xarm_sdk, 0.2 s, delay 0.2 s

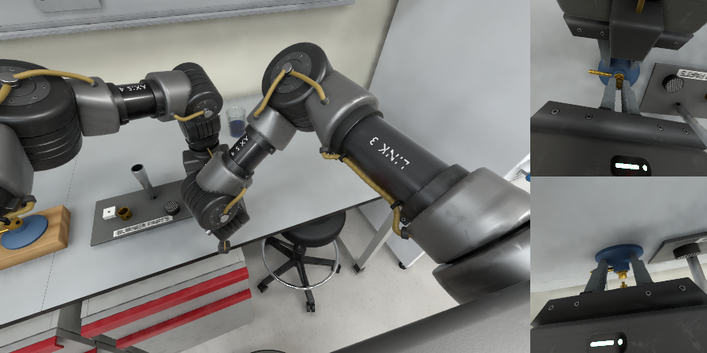R 548 -5 26, 71 7 -70, -9 100 0, 40. L 578 -3 76, 0 0 -100, 1 100 0, 11. Camera 126 -22 576, 65 -18 -73, -27 -96 0
right.set_servo_cartesian([547.9, -4.7, 26.1, -179.9, 45.3, -174.6])
right.set_gripper_position(312)
left.set_servo_cartesian([577.5, -2.9, 75.7, 179.9, 0.2, 179.3])
left.set_gripper_position(88)

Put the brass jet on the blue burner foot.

right.set_servo_cartesian([549.0, -5.0, 24.0, -179.5, 45.1, -174.4])
left.set_servo_cartesian([579.2, -1.8, 69.2, 179.9, 0.2, 179.2])
left.set_gripper_position(1)
